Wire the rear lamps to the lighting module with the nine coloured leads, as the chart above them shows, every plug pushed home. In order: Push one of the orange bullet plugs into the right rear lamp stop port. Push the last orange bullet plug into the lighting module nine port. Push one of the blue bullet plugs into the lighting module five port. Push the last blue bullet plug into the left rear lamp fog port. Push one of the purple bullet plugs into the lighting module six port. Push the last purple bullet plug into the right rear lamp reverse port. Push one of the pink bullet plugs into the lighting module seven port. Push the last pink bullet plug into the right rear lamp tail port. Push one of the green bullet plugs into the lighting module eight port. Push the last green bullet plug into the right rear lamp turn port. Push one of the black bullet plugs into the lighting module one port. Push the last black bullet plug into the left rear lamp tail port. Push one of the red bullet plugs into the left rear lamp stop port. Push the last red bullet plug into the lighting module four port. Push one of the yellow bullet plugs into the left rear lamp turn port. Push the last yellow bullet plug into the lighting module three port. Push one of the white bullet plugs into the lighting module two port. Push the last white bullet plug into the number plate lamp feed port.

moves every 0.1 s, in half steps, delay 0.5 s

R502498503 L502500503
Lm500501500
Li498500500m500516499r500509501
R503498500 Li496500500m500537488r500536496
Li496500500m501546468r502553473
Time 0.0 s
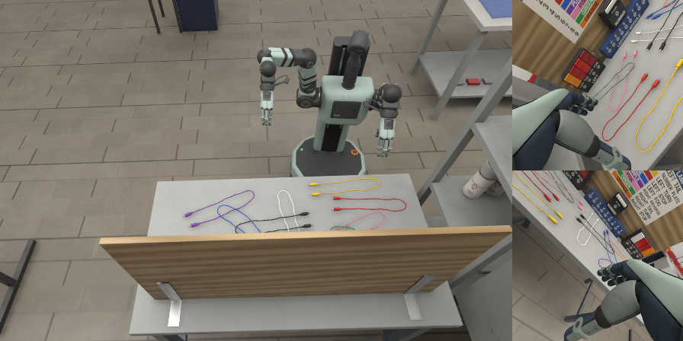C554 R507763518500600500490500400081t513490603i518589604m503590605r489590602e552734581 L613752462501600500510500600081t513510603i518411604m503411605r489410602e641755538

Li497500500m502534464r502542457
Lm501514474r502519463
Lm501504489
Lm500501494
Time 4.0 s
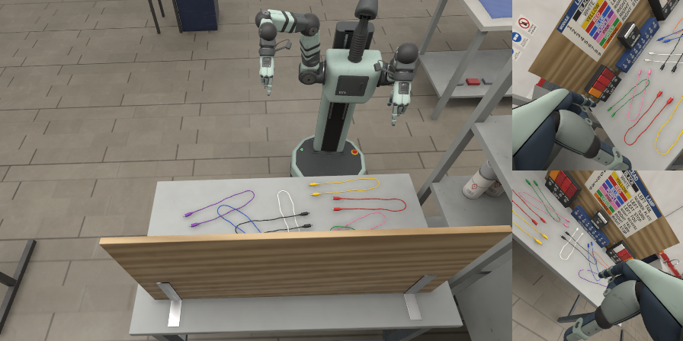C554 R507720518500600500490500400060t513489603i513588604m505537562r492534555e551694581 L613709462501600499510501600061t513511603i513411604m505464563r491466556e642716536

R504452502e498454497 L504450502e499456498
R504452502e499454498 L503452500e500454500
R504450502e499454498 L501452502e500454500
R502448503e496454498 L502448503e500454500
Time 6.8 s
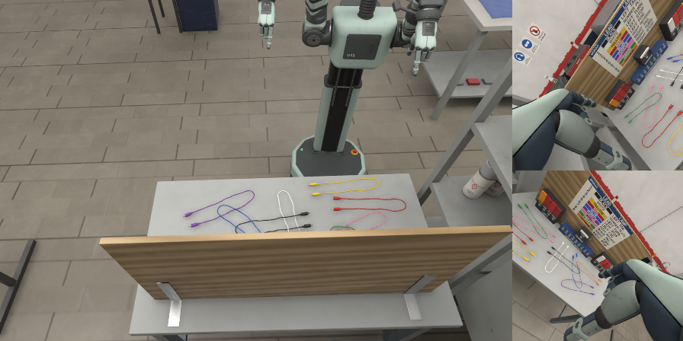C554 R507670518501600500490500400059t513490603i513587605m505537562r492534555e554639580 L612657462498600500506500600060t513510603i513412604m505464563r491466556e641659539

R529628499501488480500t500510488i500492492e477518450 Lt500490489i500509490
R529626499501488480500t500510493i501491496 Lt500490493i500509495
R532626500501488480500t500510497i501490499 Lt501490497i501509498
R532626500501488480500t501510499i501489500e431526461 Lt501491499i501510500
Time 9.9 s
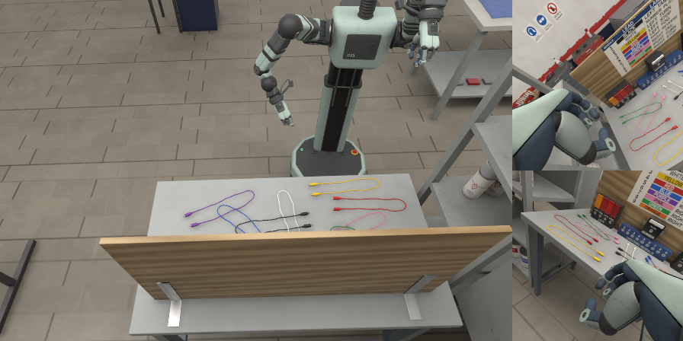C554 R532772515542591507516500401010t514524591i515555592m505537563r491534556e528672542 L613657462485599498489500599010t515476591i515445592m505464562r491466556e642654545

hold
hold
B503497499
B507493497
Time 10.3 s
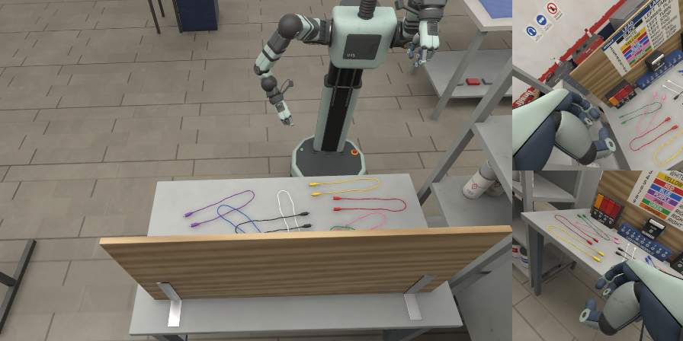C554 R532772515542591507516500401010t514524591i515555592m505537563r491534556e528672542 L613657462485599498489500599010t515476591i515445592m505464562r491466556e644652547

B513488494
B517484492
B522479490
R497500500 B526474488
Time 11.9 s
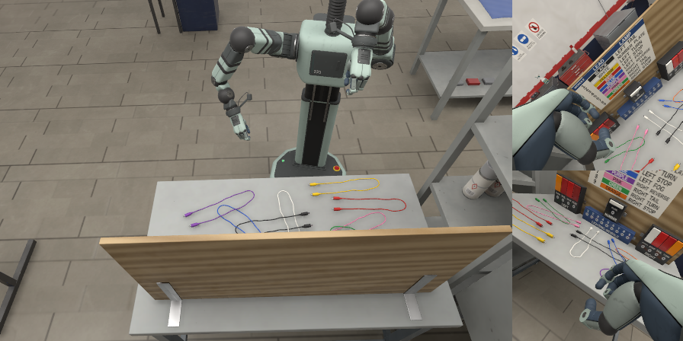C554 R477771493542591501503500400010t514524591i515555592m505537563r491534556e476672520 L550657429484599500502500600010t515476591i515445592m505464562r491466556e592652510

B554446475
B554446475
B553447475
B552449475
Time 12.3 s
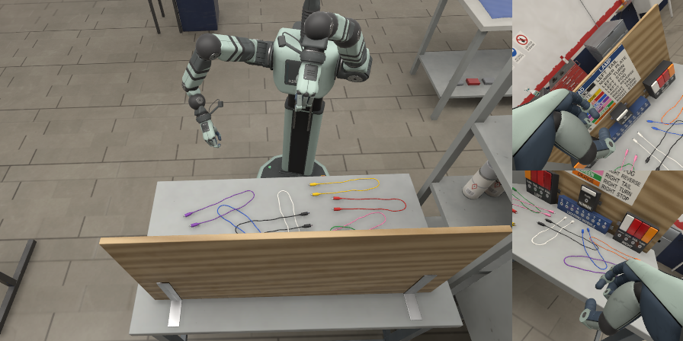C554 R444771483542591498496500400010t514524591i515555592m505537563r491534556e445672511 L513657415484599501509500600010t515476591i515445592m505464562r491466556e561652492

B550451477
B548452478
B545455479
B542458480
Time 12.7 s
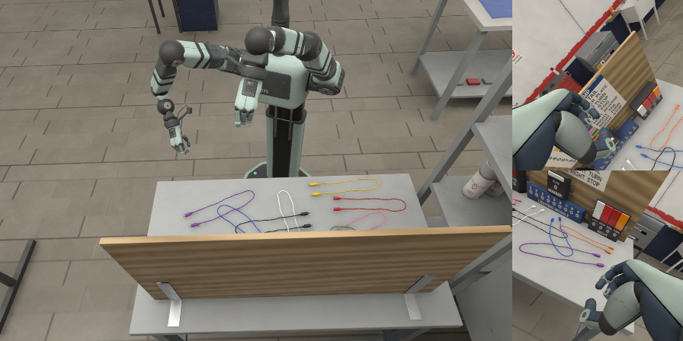C554 R411772476542591495489500401010t514524591i515555592m505537563r491534556e414671504 L474657403485599502516500599010t515476591i515445592m505464562r491466556e528652477

B539462482
B536465483
B532469485
B528472487
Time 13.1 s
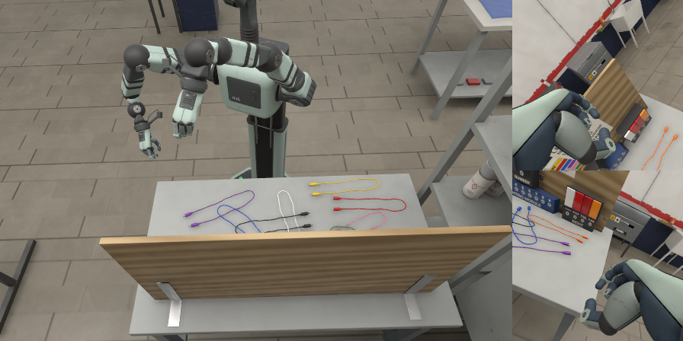C554 R381772472542591492482500402010t514524591i515555592m505537563r491534556e386671499 L439657395485599503523500597010t515476591i515445592m505464562r491466556e497651465

B524477489
B520481491
B515486493
B510490496
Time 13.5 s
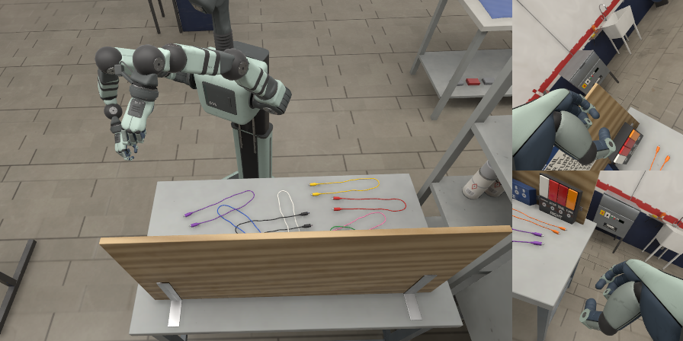C554 R358772470541591490478500403010t514524591i515555592m505537563r491534556e364671497 L412657390485599504528500596010t515476591i515445592m505464562r491466556e474651458

hold
hold
hold
hold
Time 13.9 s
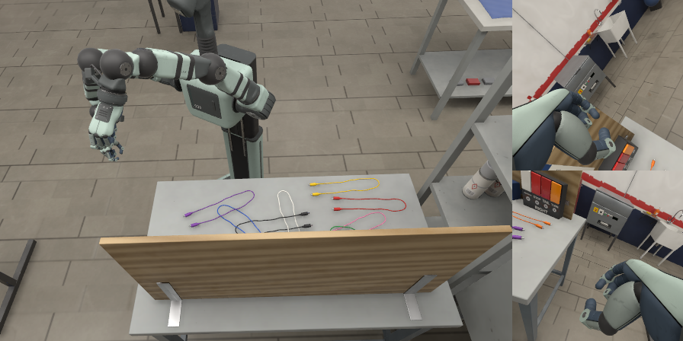C554 R346772470541591489475500403010t514524591i515555592m505537563r491534556e354671497 L398657388485599505530500595010t515476591i515445592m505464562r491466556e463651454

hold
hold
hold
hold
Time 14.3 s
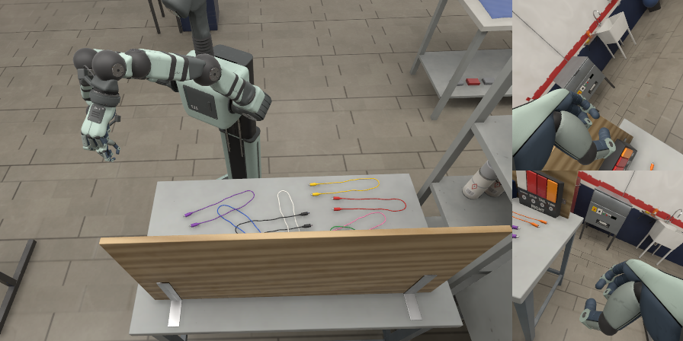C554 R344771470541591489475500403010t514524591i515555592m505537563r491534556e351671496 L396657388485599505530500595010t515476591i515445592m505464562r491466556e460651454

hold
hold
hold
L509532499
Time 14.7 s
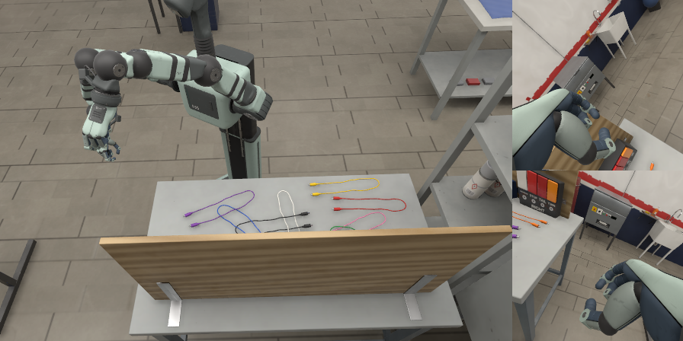C554 R343772470541591489475500403010t514524591i515555592m505537563r491534556e351672496 L395657388485599505530500595010t515476591i515445592m505464562r491466556e459652453

L512566496
L520592498501498502500
L527612496502494506500e544474521
L531632493501488509500e543480506
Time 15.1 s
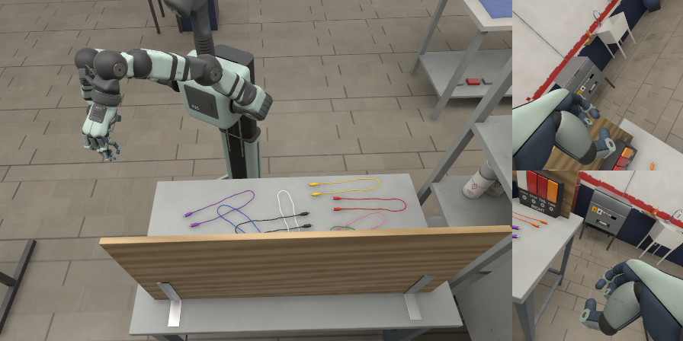C554 R344771470541591489475500403010t514524591i515555592m505537563r491534556e351671496 L396657388485599505530500595010t515476591i515445592m505464562r491466556e459652453

L533642491502486510500e537488494
L532644490504484512500
L530644491504482512500
L530644491502482513500
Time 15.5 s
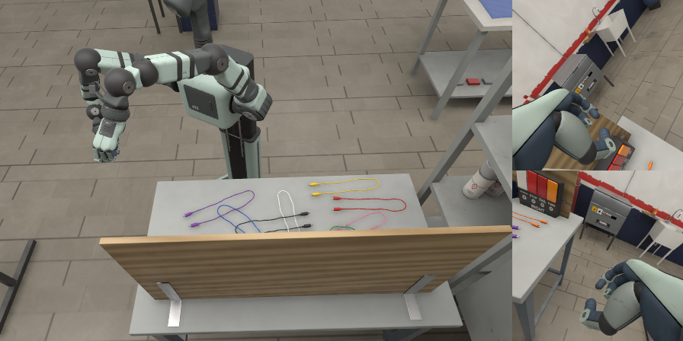C554 R343772470541591489475500403010t514524591i515555592m505537563r491534556e351672496 L398671387484599505529500596010t515476591i515445592m505464562r491466556e465647459

L531642493500482514500
L533642491500480514500
L532642490501480516500
L531642488501480516500
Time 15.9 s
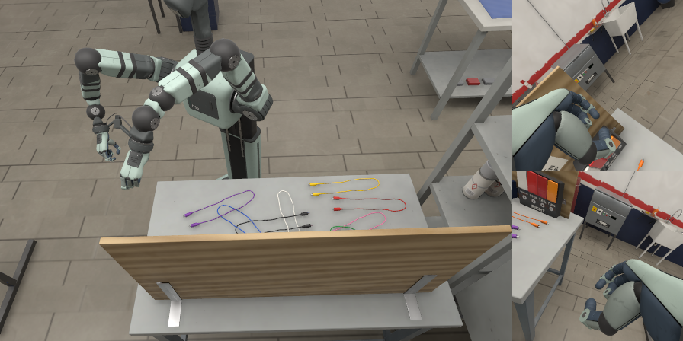C554 R344771470541591489475500403010t514524591i515555592m505537563r491534556e351672496 L404700385476597505519500598010t515476591i515445592m505464562r491466556e473643459

L532642490500480514500
L532642490499480513500
L532642490498482514500
L530642491498482514500
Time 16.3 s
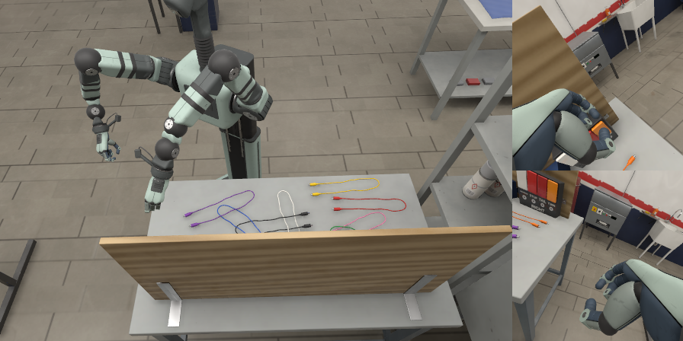C554 R343771470541591489475500403010t514524591i515555592m505537563r491534556e350672496 L410730383466594502506500600010t515476591i515445592m505464562r491466556e473646451

L532642490499482513500
L526636492498486511500
L519626492497490507500
L508606494498494504500
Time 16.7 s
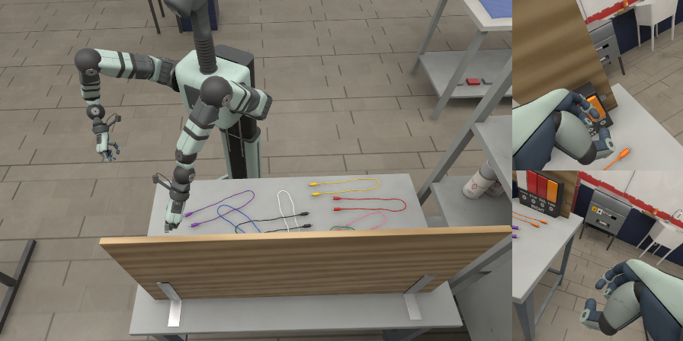C554 R343771470541591489475500403010t514524591i515555592m505537563r491534556e351672496 L416764380456590496491500600010t515476591i515445592m505464562r491466556e465662433

L500582497
L497554500
L500524500
hold
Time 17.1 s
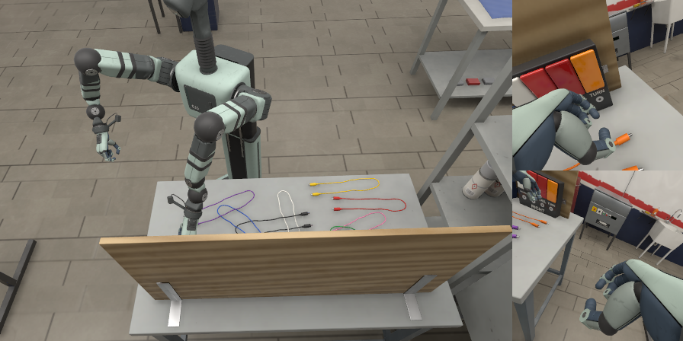C554 R343771470541591489475500403010t514524591i515555592m505537563r491534556e351671496 L420789378450586491482500598010t515476591i515445592m505464562r491466556e460679422

hold
hold
hold
hold
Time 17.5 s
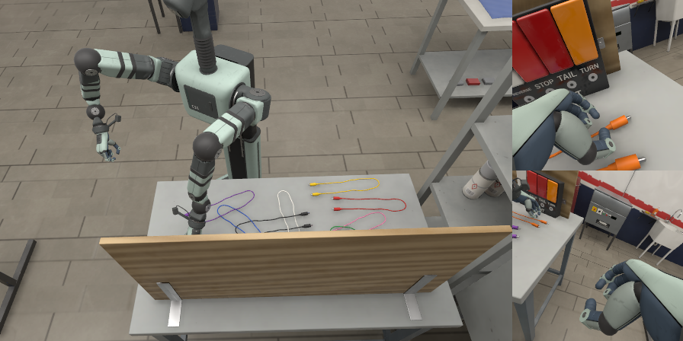C554 R343771470541591489475500403010t514524591i515555592m505537563r491534556e350671496 L420805377449586490480500598010t515476591i515445592m505464562r491466556e456697418

L503498500
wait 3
L497502500500502500500
L493504497500504500500
L492506499500504500500
L492504499500504500500
L492504499500504500500
L493504497500504500500
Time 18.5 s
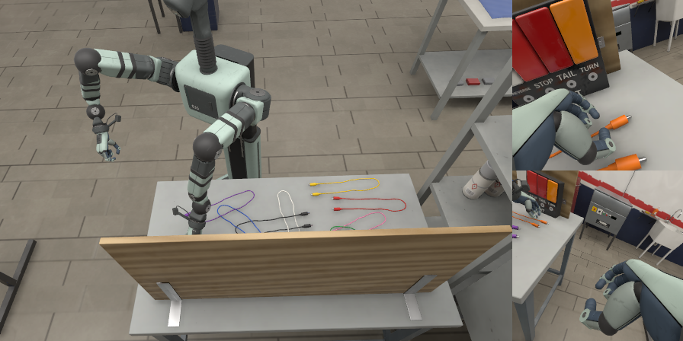C554 R344771470541591489475500403010t514524591i515555592m505537563r491534556e350671496 L420804377449586490480500598010t515476591i515445592m505464562r491466556e456697418

L493506497500504500500
L493506497500504500500
L494506499500504500500
L496506498
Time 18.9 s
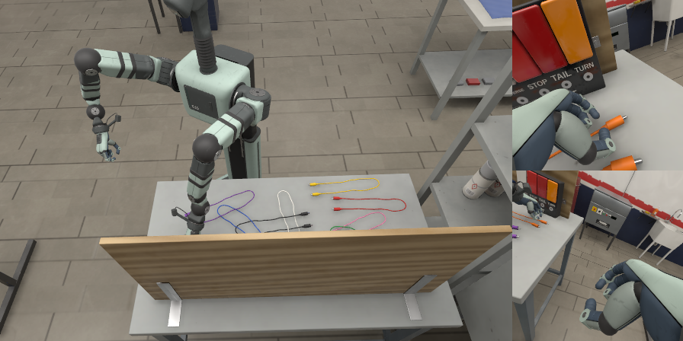C554 R343771470541591489475500403010t514524591i515555592m505537563r491534556e350671496 L418806377449586491483500599010t515476591i515445592m505464562r491466556e456698418

L499506498
L501508502
L501510502
L503510500
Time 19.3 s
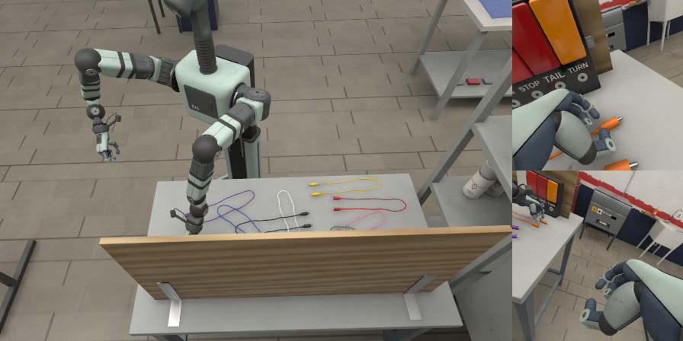C554 R343771470541591489475500403010t514524591i515555592m505537563r491534556e350671496 L416807376449586493486500599010t515476591i515445592m505464562r491466556e455700418

L503508500
L503508500
L501508502
L501510502
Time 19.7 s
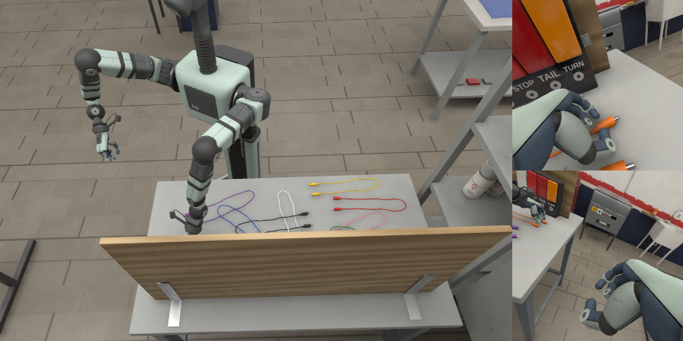C554 R343771470541591489475500403010t514524591i515555592m505537563r491534556e350671496 L415809376449586493487500599010t515476591i515445592m505464562r491466556e455702418

L503498500
hold
hold
hold
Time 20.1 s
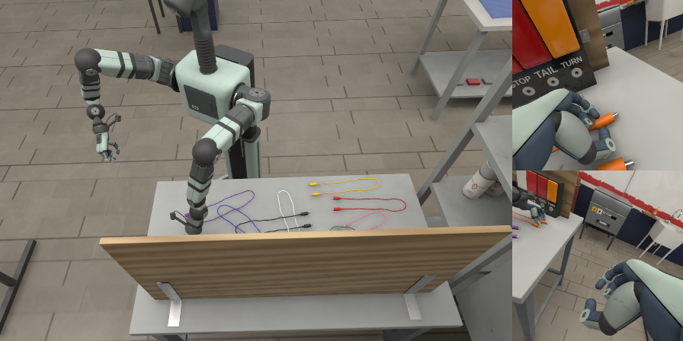C554 R343771470541591489475500403010t514524591i515555592m505537563r491534556e350671496 L415811376449586493487500599010t515476591i515445591m505464562r491466556e454704418

hold
hold
hold
Lt500496500i500503500
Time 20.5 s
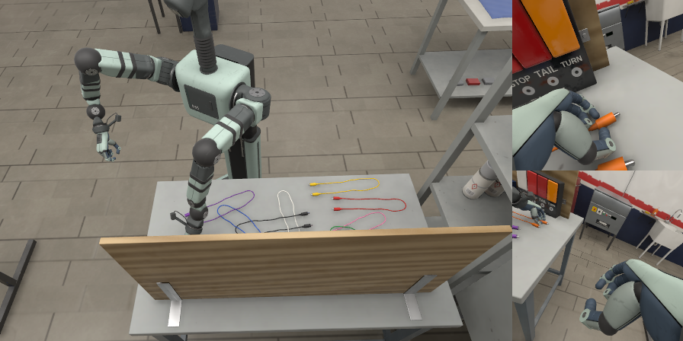C554 R343772470541591489475500403010t514524591i515555592m505537563r491534556e350672496 L415811376449586493487500599010t515476590i515445591m505464562r491466556e455704418

L501498502t500495500i501505500
hold
Li501505500
Lt500501499i500502499
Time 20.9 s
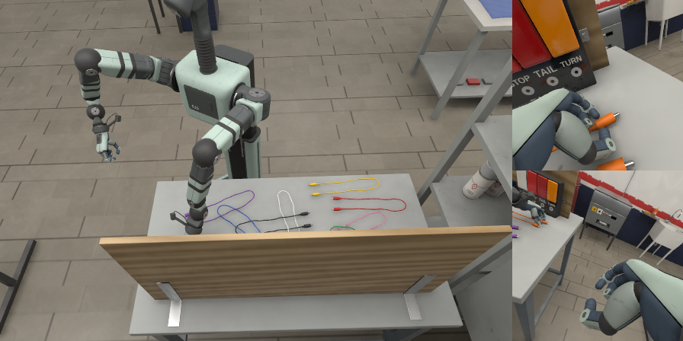C554 R344771470541591489475500403010t514524591i515555592m505537563r491534556e350671496 L415811376449586493487500599010t515476590i515445591m505464562r491466556e455704418

Lt501496497i501506497m500500498r500500498
Lt501490495i502511494m500500497
Lt501488495i502511494r500500497
Li501511494m500500497
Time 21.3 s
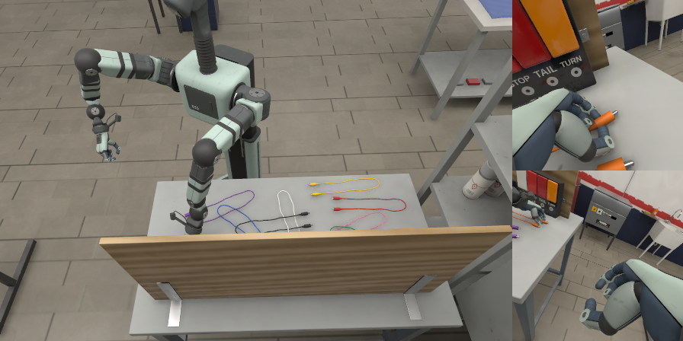C554 R343771470541591489475500403010t514524591i515555592m505537563r491534556e350671496 L415811376449586493487500599004t515473591i515448592m505464562r491466556e454704418

Lr500500498
Lt502489495m500500497r500500498
Lr500500498
hold
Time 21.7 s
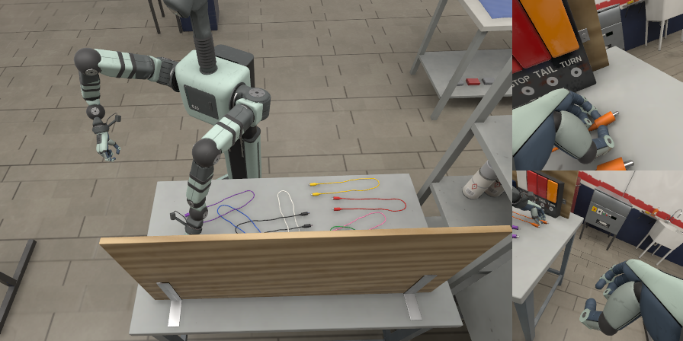C554 R343771470541591489475500403010t514524591i515555592m505537563r491534556e350671496 L415811376449586493487500599003t515472590i516451591m505464560r491466554e454704418

Lm500500498r500499498
hold
L503488500501498502500t502484491i503515491m500499498r500499498
L504466502501492502500t502483490i503516490r500499498
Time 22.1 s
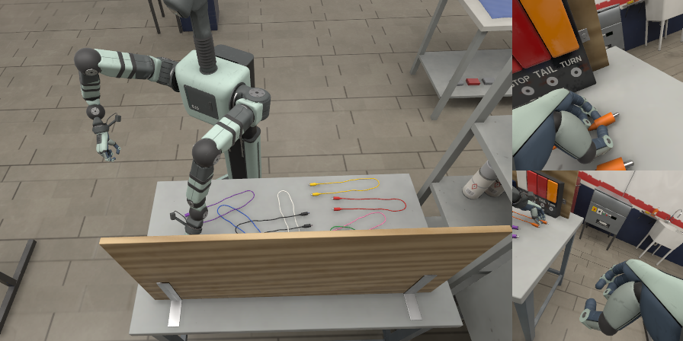C554 R343771470541591489475500403010t514524591i515555592m505537563r491534556e350671496 L415811376449586493487500599002t514472590i516451591m505463557r491466551e454704418

L505448504504476502500t503482490i504517490m500499499
L508438504505456504500i503517489r500499499
L516438506506440505500m500500499
L529446507506432505500
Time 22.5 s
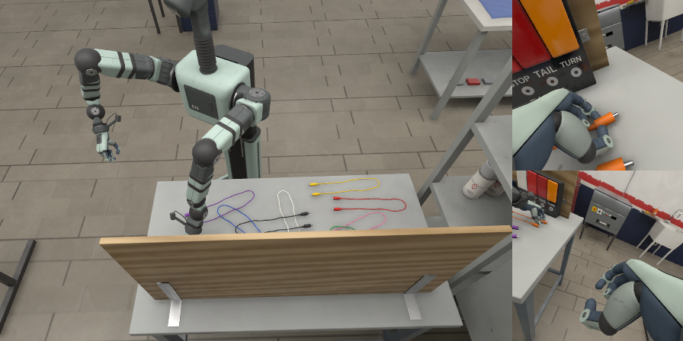C554 R343771470541591489475500403010t514524591i515555592m505537563r491534556e350671496 L415810376449586493486500599002t514472590i516451591m505463554r491465549e455703418

L539460507507430507500
L548476506507432507500
L552486505506432508500
L554496504504430509500
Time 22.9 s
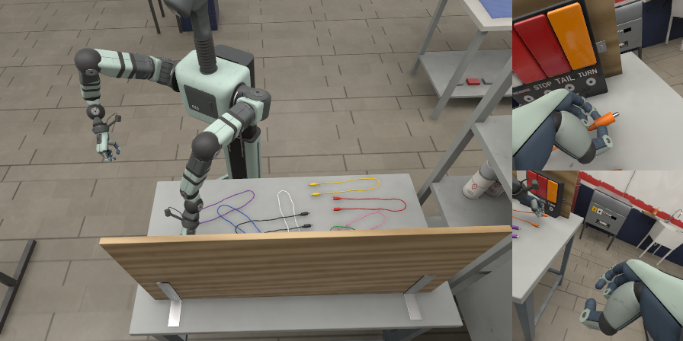C554 R344771470541591489475500403010t514524591i515555592m505537563r491534556e350671496 L417799376450585482460496591002t514472590i516452591m505462553r491464547e455695419

L556502503501430509500
L556508500501432509500
L551516493501434509500
L546526482500438507500e490540500
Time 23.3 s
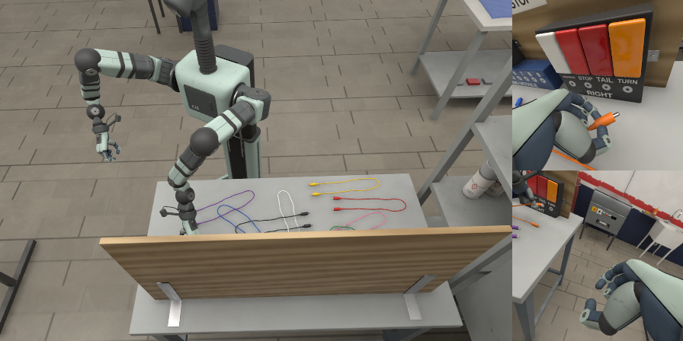C554 R343771470541591489475500403010t514524591i515555592m505537563r491534556e351671496 L426793376459584463422489562002t514472590i516452591m505462553r491464547e455694420

L533534474499450506500e480546507
L517536471498470504500e483546507
L507528475500486503500e490540502
L504514488
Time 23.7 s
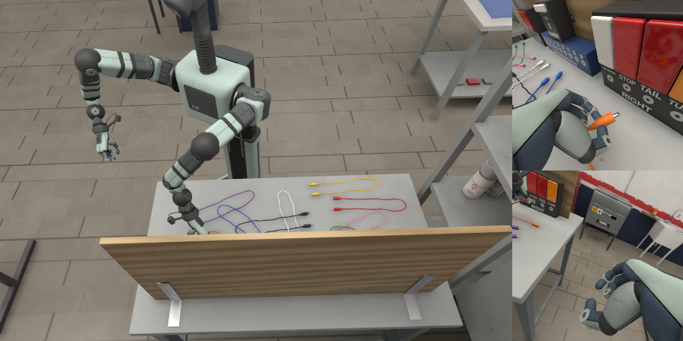C554 R343771470541591489475500403010t514524591i515555592m505537563r491534556e351671496 L437794375475582448403482518002t514472590i516452591m505462553r491464547e455699418

hold
hold
hold
L504500485502498499500
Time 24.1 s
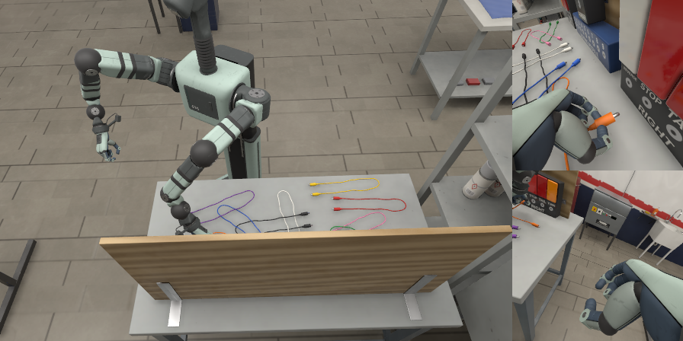C554 R343772470541591489475500403010t514524591i515555592m505537563r491534556e351672497 L441801370486581442402479494002t514472590i516452591m505462553r491464547e452706419

L504500468503496500500
L502502462504496502500
L504500463503496500500
L505500472503498500500
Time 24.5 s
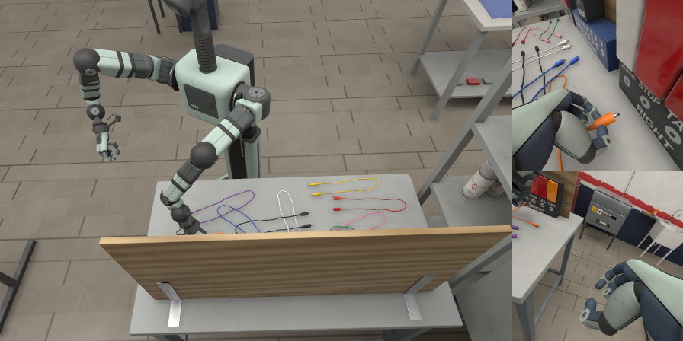C554 R343772470541591489475500403010t514524591i515555592m505537563r491534556e350671496 L441802369487581442403479493002t514472590i516452591m505462553r491464547e452708419

L503498481
L505498487
L503500490
L504498495
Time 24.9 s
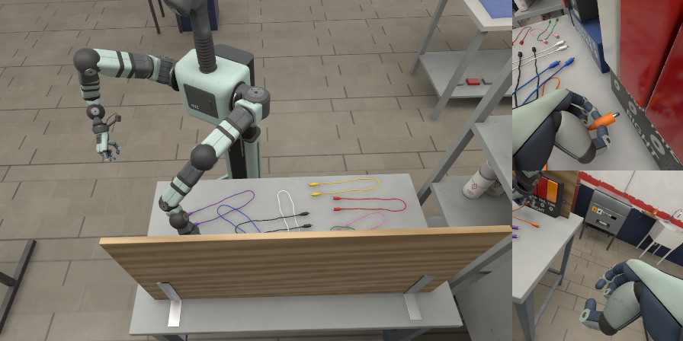C554 R343771470541591489475500403010t514524591i515555592m505537563r491534556e350671496 L441802362488582444403479489002t514472590i516452591m505462553r491464547e451713420

hold
hold
hold
L505494494497498500500
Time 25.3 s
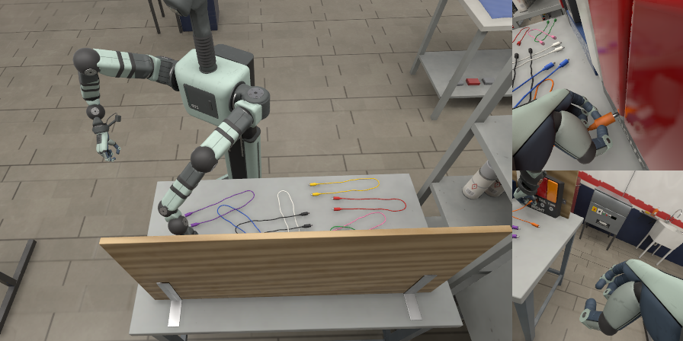C554 R343771470541591489475500403010t514524591i515555592m505537563r491534556e350671496 L441802359488582445403479489002t514472590i516452591m505462553r491464547e451715420

L505492489494496499500
L505490487494494499500
L506490484493494500500
L505492479490496500500
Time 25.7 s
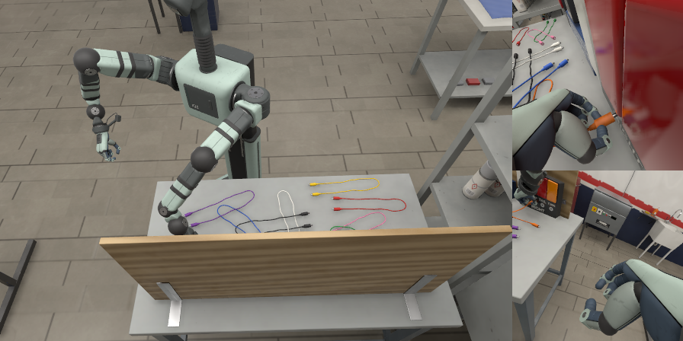C554 R343771470541591489475500403010t514524591i515555592m505537563r491534556e350671496 L441802358488582445403479489002t514471590i516452591m505462553r491464547e451715420

L506494477489496498500
L504494475
L505494479494498499500
L505494479
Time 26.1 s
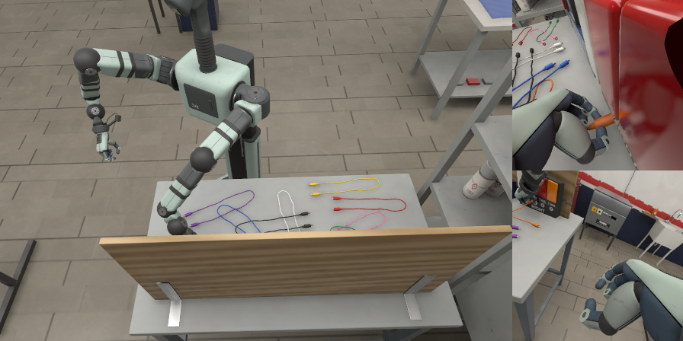C554 R343771470541591489475500403010t514524591i515555592m505537563r491534556e350671496 L442801357491581442403479486002t512471590i516452591m505462553r491464547e450718421

hold
hold
hold
L503496490
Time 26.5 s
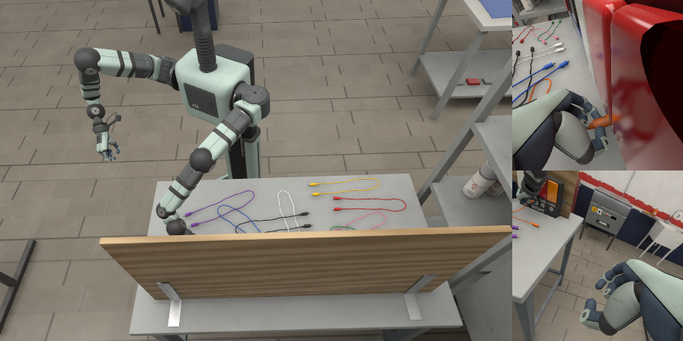C554 R343771470541591489475500403010t514524591i515555592m505537563r491534556e350671496 L442801356493579439403480485001t511471589i516451591m505462553r491464547e448721423

L503498498t506488494i502513492m500500502r500501502
L502498503t504498499i500502498m500500505r500502505
L503496508t504505501i499494500m500501509r500501506
L502484520500502500500t503506502i498494501m500501507r500502506
L502472538500508500500t503506501i499495500m500500505r500501506
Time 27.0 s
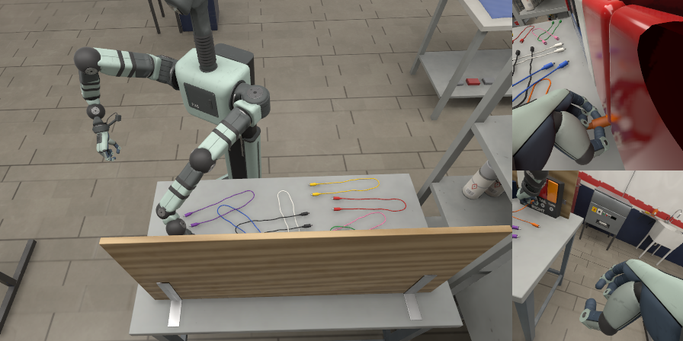C554 R344771470541591489475500403010t514524591i515555592m505537563r491534556e350671496 L441801355493578438403480485001t510471589i516451591m505462553r491463547e448722423

L501460546502528499500t500503500
L499456547502548496500t500501500i500499500r500500501
L494462543503562493500t499499500i500501500e536420485
L487474541503570490500t500499500i500501500
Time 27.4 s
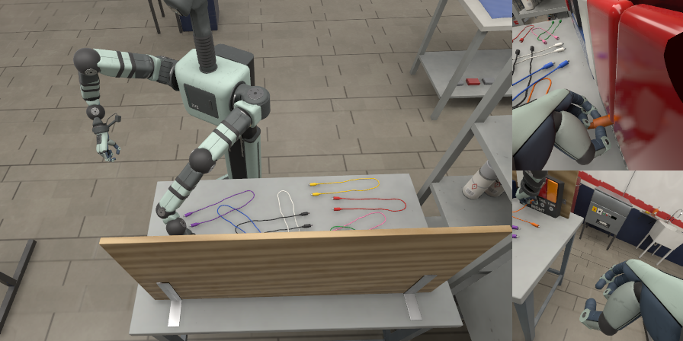C554 R343772469541591489475500403010t514524591i515555592m505537563r491534556e350671496 L441801356493577437403479486005t514473590i515447591m505463559r491465552e449718422

L480484538501574492500
L478490538501576492500
L474496540499574491500
L474502540496574491500
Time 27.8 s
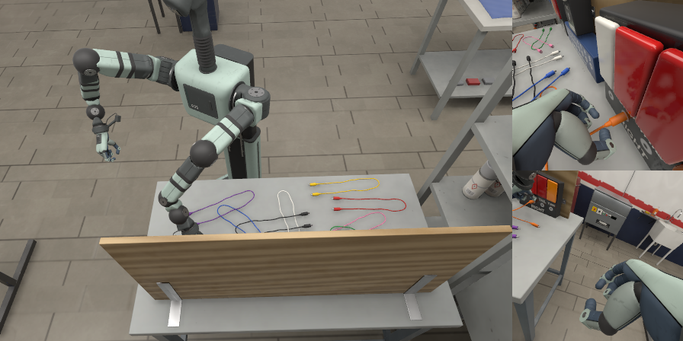C554 R343771470541591489475500403010t514524591i515555592m505537563r491534556e350671496 L441794364483578440402481504011t515477590i514444591m505463562r491466557e453703418

L472508539496574491500
L470510538497576492500
L468516537495576493500
L466520536494574495500
